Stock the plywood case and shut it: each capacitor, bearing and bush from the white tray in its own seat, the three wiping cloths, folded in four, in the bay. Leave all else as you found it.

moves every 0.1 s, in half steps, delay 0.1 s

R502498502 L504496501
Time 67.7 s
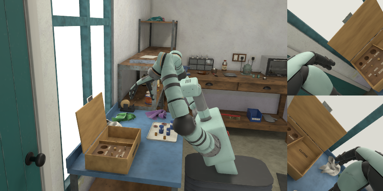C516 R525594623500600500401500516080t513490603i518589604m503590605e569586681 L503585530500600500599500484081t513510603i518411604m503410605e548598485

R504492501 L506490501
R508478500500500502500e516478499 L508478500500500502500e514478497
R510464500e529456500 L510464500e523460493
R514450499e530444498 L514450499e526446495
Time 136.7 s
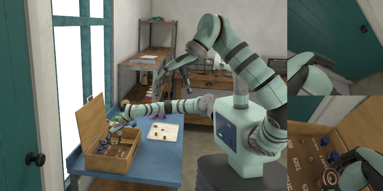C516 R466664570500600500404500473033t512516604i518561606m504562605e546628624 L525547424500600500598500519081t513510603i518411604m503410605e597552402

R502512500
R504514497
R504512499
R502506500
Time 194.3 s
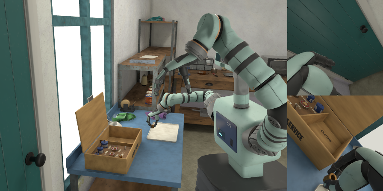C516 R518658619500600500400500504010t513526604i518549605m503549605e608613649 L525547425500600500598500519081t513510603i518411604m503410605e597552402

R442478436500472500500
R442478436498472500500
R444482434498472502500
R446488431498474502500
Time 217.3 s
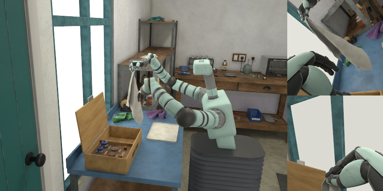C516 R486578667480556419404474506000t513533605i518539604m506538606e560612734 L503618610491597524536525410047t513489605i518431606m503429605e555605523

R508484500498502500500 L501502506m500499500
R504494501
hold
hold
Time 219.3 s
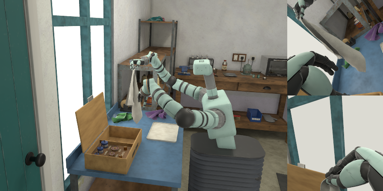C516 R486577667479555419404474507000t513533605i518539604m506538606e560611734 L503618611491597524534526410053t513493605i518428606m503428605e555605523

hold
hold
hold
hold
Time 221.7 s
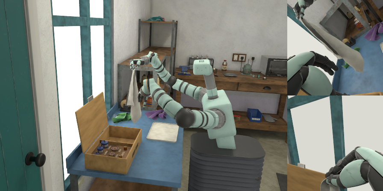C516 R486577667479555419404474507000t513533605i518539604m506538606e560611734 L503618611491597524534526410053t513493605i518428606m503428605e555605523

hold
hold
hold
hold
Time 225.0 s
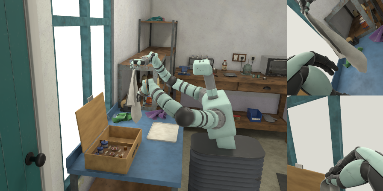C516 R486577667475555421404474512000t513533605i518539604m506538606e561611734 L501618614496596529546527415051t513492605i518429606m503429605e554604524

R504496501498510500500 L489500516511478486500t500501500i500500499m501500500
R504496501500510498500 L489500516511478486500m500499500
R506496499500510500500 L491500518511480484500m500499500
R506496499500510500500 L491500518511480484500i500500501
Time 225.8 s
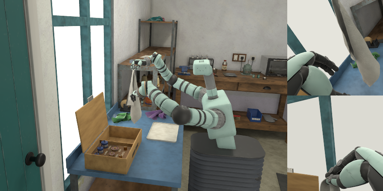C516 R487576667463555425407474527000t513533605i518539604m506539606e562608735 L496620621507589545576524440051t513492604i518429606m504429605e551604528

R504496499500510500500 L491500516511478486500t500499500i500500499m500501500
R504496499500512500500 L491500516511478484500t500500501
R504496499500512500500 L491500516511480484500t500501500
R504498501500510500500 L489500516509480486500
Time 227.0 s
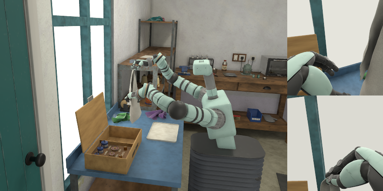C516 R487577667446555436416474548000t513534605i518539604m506539606e562604734 L489622633503570571599508489048t513491604i518431605m504430605e547600534

R504496499500512500500 L498504519516478497500t500499500i500501500m500501500
R504496499500512500500 L498506519515476495500
R504498499500510500500 L500506518517476495500t500501500m500501500
R504498499500510500500 L500504518518476497500
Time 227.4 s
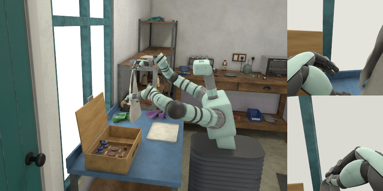C516 R487577667441555440420474554000t513534605i518539604m506539606e562602733 L487623638492561579600505506045t513489604i518432605m504431605e545601536

R504496499500510500500 L498504519516476497500t500499500i500501500
R504496499500508500500 L497502517514480497500t500499500i500501500
R504498499500508500500 L499502515514482497500i500501500
R504498499500506500500 L500502512510486498500i500499500
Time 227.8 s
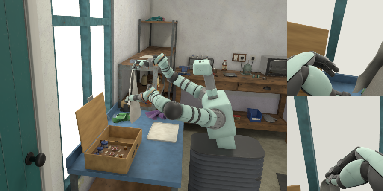C516 R487577667438555444424474560000t513534605i518539604m506539606e562601731 L486624641480552583597501522044t513489604i518433605m504432605e541603540

R504496501500504500500 L502500508506490499500
L503498504504496499500
hold
R502496500
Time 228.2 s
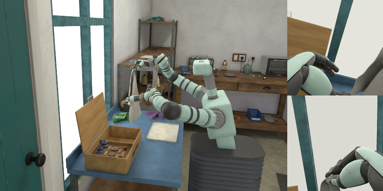C516 R487576667437555445425474561000t513534605i518539604m506539606e562600731 L486625642477550584596500526044t513489604i518432605m504432605e540604541

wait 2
Li500501500
L501498506m500501500
L500502512
L497506517t500498500i500501500
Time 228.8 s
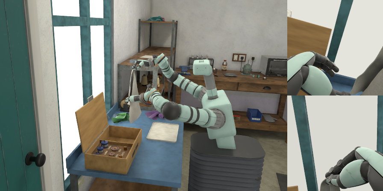C516 R487576667437555445425474561000t513534605i518539604m506539606e562600731 L485625643477550584596500526044t513489604i518432605m504432605e540604542

L494508524t500493500i500504500m500502500
L494510530t500498500i500502500m500501500
L494512530500498500500t500492499i500506499m500504499
L493512528t500501500i500501500m500501500
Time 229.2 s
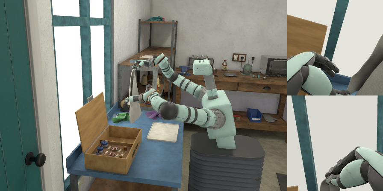C516 R487576667437555445425474561000t513534605i518539604m506539606e562600731 L484627649477550584596500527038t513485605i518435605m504434605e536606548

L496510529m500501500
L495508527t500503500e488502531
L497508525m500501500e489502529
L498506519e490508522
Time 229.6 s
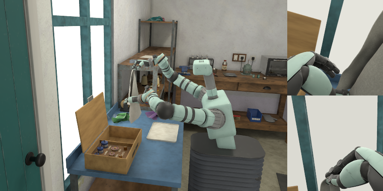C516 R487576667437555445425474561000t513534605i518539604m506539606e562600731 L482630655477550583596500527037t513485604i518436605m504435605e534606554

L498506513
L500500508
hold
hold
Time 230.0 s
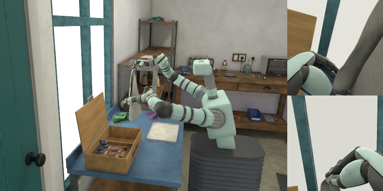C516 R487576667437555445425474561000t513534605i518539604m506539606e562600731 L481632658477550583596499527037t513485604i518436605m504436605e533608556

hold
hold
hold
hold
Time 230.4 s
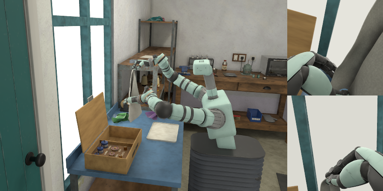C516 R487576667437555445425474561000t513534605i518539604m506539606e562600731 L481632658477550583596500527037t513485604i518436605m504436605e533608556

Li500501500
Lt500495500i500505500m500505500
hold
Li500505500m500505500
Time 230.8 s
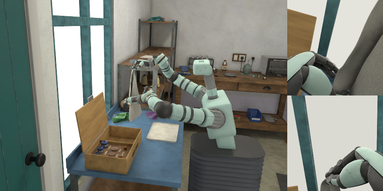C516 R487576667437555445425474561000t513534605i518539604m506539606e562600731 L481632658477550583596500527033t513484604i518439605m504438605e533608556

Lt500496500i500505500m500505500
Lt500497500i500505500m500505500
Lt500497500i500505500m500505500
Lt500496500i500505500m500505500
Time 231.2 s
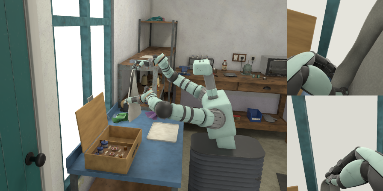C516 R487576667437555445425474561000t513534605i518539604m506539606e562600731 L481632657477550583596500527022t513479604i518445605m504444605e533608556

Li500505500m500505500
Lt500496500i500505500m500505500
Lt500496500i500506500m500505500
Lt500496500i500506500m500505500
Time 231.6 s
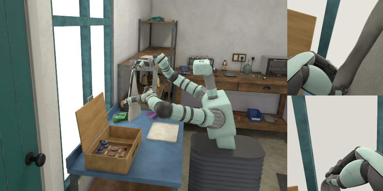C516 R487576667437555445425474561000t513534605i518539604m506539606e562600731 L481632658477550583596500527013t513475604i518450606m504450605e533608556

Lt500496500i500506500m500505500
Lt500496500i500506499m500505500
Lt500496500i500506499m500505500
Lt500496500i500506498m500505500
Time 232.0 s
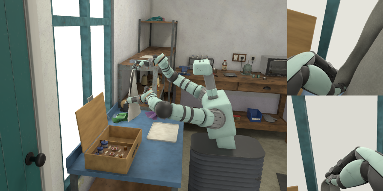C516 R487576667437555445425474561000t513534605i518539604m506539606e562600731 L481632658477550583596500527002t513471604i518457605m504456605e533608556

Lt500495500m500505500
Lt500494500
hold
Lt500489497i499506498m500504498
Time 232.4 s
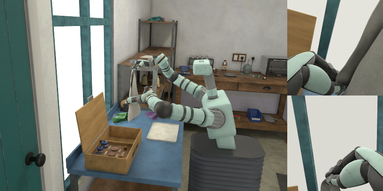C516 R487576667437555445425474561000t513534605i518539604m506539606e562600731 L481632658477550583596500527000t513470606i518458605m504460606e533608556

Lt501481493i498511496m500507496
Lt502475489i498515493m501509495
Li498515493
hold
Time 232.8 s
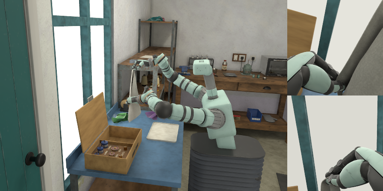C516 R487576667437555445425474561000t513534605i518539604m506539606e562600731 L481632658477550583596500527000t512470606i517459605m502462605e533608556

hold
hold
Li497515493
Lt502474489
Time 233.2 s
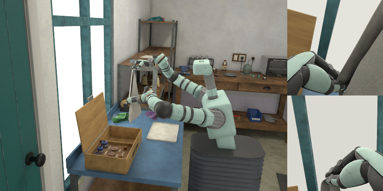C516 R487576667437555445425474561000t513534605i518539604m506539606e562600731 L481632658477550583596500527000t513470606i519459605m503464604e533608556

hold
hold
R500502510500498500500 L497492495495502503500
R498508521502494502500 L494486489487504505500
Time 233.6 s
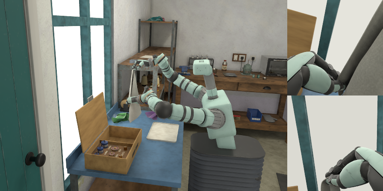C516 R487577667437555445425474561000t513534605i518539604m506539606e562601732 L481632657477550583596500527000t513470606i518459605m503464604e533607556

R496514531502490502500 L491478485482508503500
R494518540502486502500 L486474482478510504500
R492520542502484502500 L486474480477510507500
R490520543501486504500 L486474480475510507500
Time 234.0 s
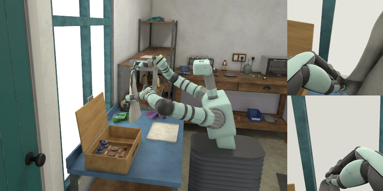C516 R485581675441555441420472553000t513534605i518539604m506539606e565607739 L478628654480561577598507521000t513470606i518459605m503464604e535602554

R490520541501486504500 L484472481474510505500
R492520540502486502500 L484474481476508505500
R491522538502486502500e517526525 L486474482477508507500
R491524536500486502500 L488474482477510507500
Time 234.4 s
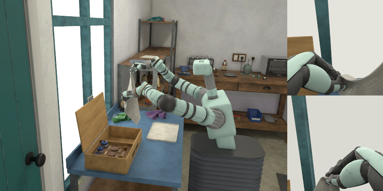C516 R482586684447555435415470544000t513534605i518539604m506539606e569613745 L474623649482573565598514512000t514470606i518459605m503464604e537597555

R491528535500486502500 L487476484477508507500
R490530531500486502500 L487474488475508509500
R489534529500486502500 L488476492476506511500e500484522
R491536526502486502500 L489476494478506511500e502482522
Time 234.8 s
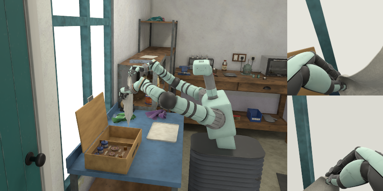C516 R480593691453554430412469535000t513534605i518539604m506539606e572620749 L471619646481583552598521502000t514470606i518459605m503464604e537593558

R491536524500486502500 L491476498478506511500e499488525
R490536522500486502500 L491476498476504513500
R491536524500488502500 L491476498478504513500
R491536524500488502500 L491478498478504511500
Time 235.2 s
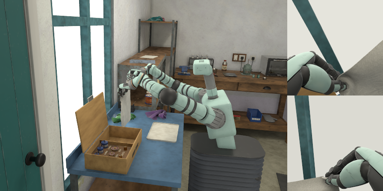C516 R477601696460554426409467525000t513534605i518539604m506539606e573626751 L468614645476589538596529494000t514470606i518459605m503465604e538590562

R492532520500488502500 L491480498480504510500
R493526518500490502500 L493482497484504509500
R496520513500492502500 L495484497487504507500
R497512507502494502500 L499488496491502506500
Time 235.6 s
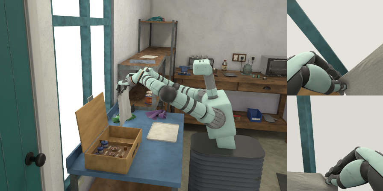C516 R475609701466554423408466518000t512534605i518539604m506539606e573631751 L466611645471592525593533486000t514470606i518459605m503465604e538589566

R501504504t503523490 L501492496
R502498500
R504496499500500500500 L501496496500500500500
hold
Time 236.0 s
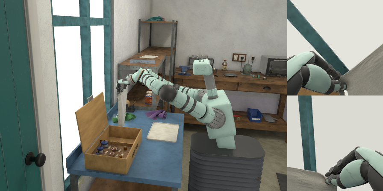C516 R475610702467554423407466516000t512534605i518539604m506539606e572632750 L465610644469592523593535485000t514470606i518459605m503465604e538588566

hold
hold
hold
hold
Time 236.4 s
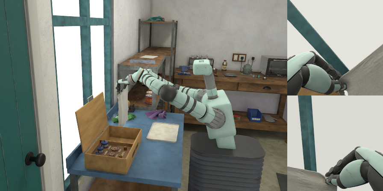C516 R475611702467554422407466516000t512534605i518539604m506539606e572632750 L465610645469592523593535485000t514470606i518459605m503465604e538588566

hold
hold
hold
hold
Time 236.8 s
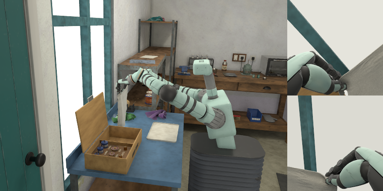C516 R475610702467554422407466516000t512534605i518539604m506539606e572632750 L465610644469592523593535485000t514470606i518459605m503465604e538588566

hold
hold
hold
hold
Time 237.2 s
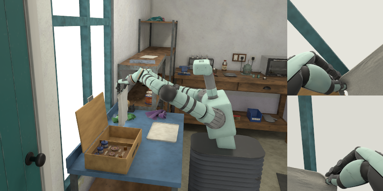C516 R475610702467554422407466516000t512534605i518539604m506539606e572632750 L465610644469592523593535485000t514470606i518459605m503465604e538588566

hold
hold
hold
hold
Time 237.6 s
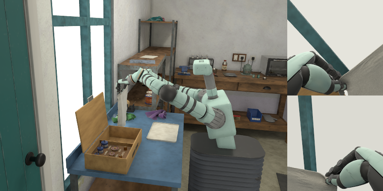C516 R475610702467554422407466516000t512534605i518539604m506539606e572632750 L465610644469592523593535485000t514470606i518459605m503465604e538588566

hold
hold
hold
hold
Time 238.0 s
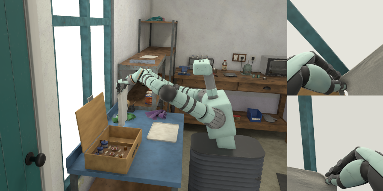C516 R475610702467554422407466516000t512534605i518539604m506539606e572632750 L465610644469592523593535485000t514470606i518459605m503465604e538588566

R502504500 L504508497
R504514497 L504518497
R504524497 L504528499
R505532497 L506534499
